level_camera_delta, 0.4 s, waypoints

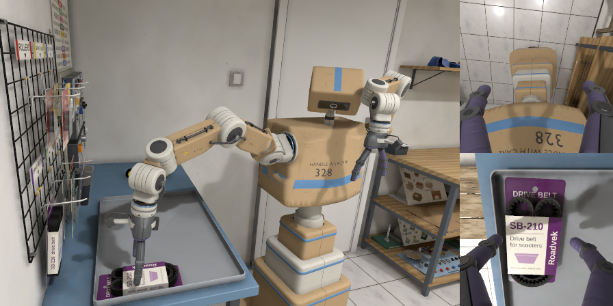R -204 512 688, -12 99 -4, -30 0 95, 96, tips 0 -56 146, 0 56 146. L 485 329 979, 0 100 0, -88 0 -47, 126, tips 0 75 146, 0 -74 147. Base. Camera 566, 2 28 96, 100 -7 0

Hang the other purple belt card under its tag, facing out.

R498515501499500502501t500499500i500500500 L500500500500500500500 B500500500
